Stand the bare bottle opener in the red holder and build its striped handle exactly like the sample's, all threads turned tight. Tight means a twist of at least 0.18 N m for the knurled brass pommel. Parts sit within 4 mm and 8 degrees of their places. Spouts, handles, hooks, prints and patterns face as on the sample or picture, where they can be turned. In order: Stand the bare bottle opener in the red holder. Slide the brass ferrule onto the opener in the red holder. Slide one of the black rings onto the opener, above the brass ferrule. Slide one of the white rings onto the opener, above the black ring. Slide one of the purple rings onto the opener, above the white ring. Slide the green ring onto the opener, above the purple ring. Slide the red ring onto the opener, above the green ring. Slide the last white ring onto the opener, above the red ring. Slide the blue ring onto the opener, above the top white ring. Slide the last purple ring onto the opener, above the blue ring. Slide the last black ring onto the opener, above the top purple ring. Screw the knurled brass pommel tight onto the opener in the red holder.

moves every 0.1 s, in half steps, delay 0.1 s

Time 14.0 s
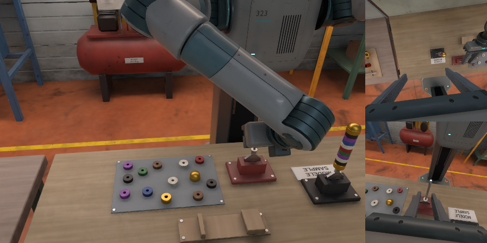C536 R547620397493571570600500510034e489539397 L617562393500600500401500487128e688516435

hold
hold
hold
hold
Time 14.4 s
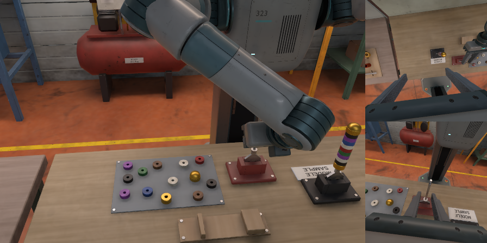C536 R547620397493571570600500510034e489539397 L617562393500600500401500487128e688516435

hold
R499498497499494497500
R500498489500488496500
R500492476500478489500
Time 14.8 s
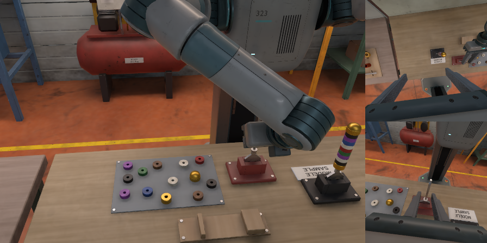C536 R546620397493571570599499511034e489539397 L617562393500600500401500487128e688516435

R499488467499468487500
R494486463498462484500
R489488465499458482500
R480494472499458482500
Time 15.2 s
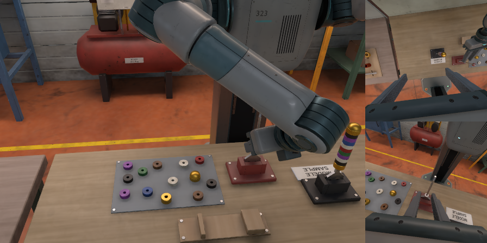C536 R546619391487572568596492527034e493540396 L617562393500600500401500487128e688516435

R471500481499456482500
R464504487499456482500
R461506490499456482500
R458508491499458482500e484506502
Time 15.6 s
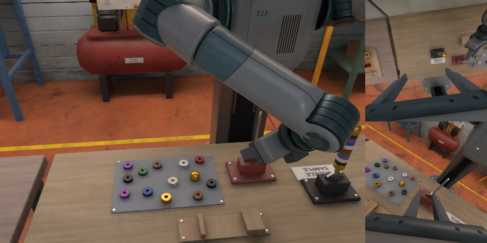C536 R542619387477574563584482551034e494542395 L617562393500600500401500487128e688516435

R458510491499458482500e483500504
R460510491499458482500e481504503
R460508491498458484500e479504504
R460508491498458484500
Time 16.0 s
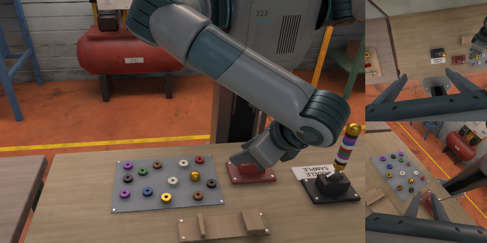C536 R535621385470577556565474571034e490542396 L617562393500600500401500487128e688516435

R461508490501458483500
R461510490501458483500
R461510490501456483500
R463510490499456482500
